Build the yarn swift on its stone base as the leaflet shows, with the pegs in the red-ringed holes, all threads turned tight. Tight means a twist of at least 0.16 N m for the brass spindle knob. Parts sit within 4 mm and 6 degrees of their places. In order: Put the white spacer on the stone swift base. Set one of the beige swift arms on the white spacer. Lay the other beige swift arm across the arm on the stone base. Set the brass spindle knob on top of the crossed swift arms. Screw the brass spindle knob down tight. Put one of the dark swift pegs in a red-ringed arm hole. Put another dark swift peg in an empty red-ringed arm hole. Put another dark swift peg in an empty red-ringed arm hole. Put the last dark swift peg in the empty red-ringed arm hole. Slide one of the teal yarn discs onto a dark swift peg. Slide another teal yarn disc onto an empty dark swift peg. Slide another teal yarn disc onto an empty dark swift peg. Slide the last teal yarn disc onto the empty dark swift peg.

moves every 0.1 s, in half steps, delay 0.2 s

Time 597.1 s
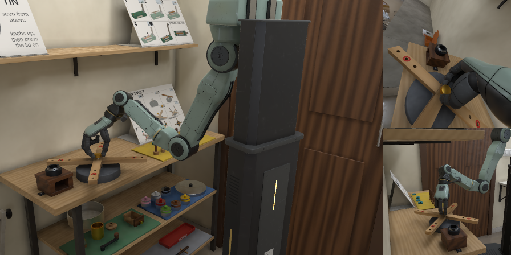C518 R403646606501600499403501476023t518532648i530574649m507575648r487548574e498626580

R496498500502574500500t504522494r500501497
R494500500502574500500
R494500500502574500500t504522494r500501498
R496498500502576500500
R496500502500578500500
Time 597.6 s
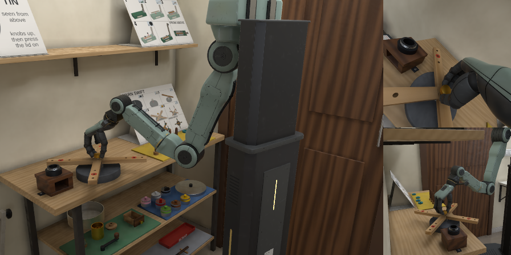C518 R403646607501600500412501547023t518531648i530573649m508574649r487550569e503629571

R496500502500580500500r500501499
R496498502502582500500
R496498502502578500500
R498498502502568498500
R498498502500548498500
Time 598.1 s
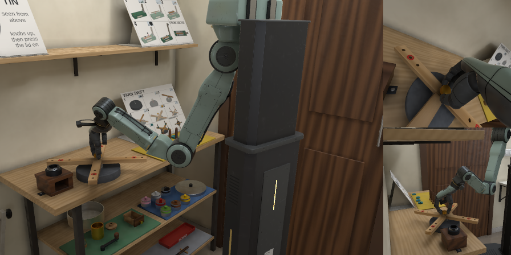C518 R403646607500600499461501592023t518532648i530573649m508575649r487551568e493626567

R496498502500522500500
hold
hold
R496498502500498500500t505518496i499494499m500494498
R496498502500496500500t502507498i500498499m500498499
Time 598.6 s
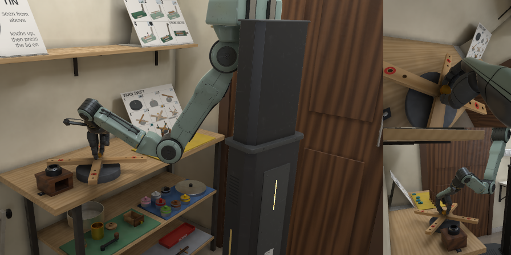C518 R403646607500600500504500600023t518532648i530573649m508575649r487551567e485622566

R496498502500496500500t500499500i500500499m500501500
R496500502500494500500i500501500
R496500500500482500500i500501500m500501500
R498500500500466500500t501500500i500502501m500501500
R500498500500446500500t501499500i500503500m500503500
